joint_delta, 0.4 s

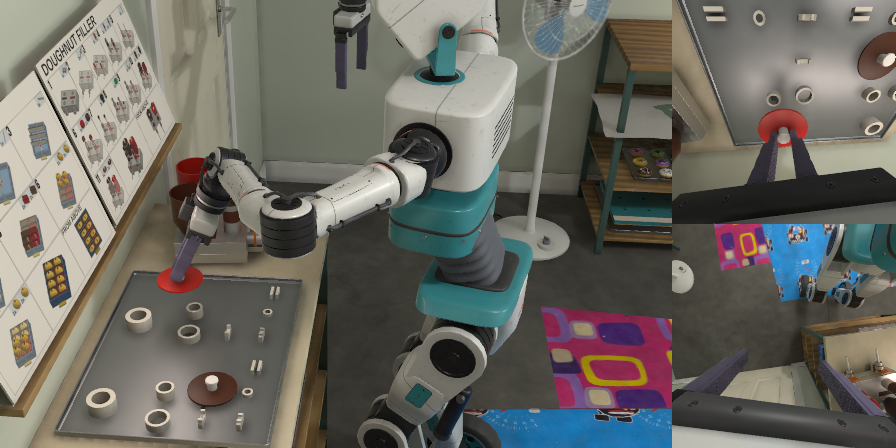R joints -13 130 25 109 -51 84 -150, 381 -336 297, 0 0 -100, 0 100 0, 128. L joints 100 73 -105 120 65 -76 75, 478 372 127, 39 17 -90, -41 91 0, 22. Torso joints 354. Base. Camera -351 1618 1128, 31 -79 -52, -93 -37 1

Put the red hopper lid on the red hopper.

R501499500500500500500500 L557339544475585405600478 B500500500
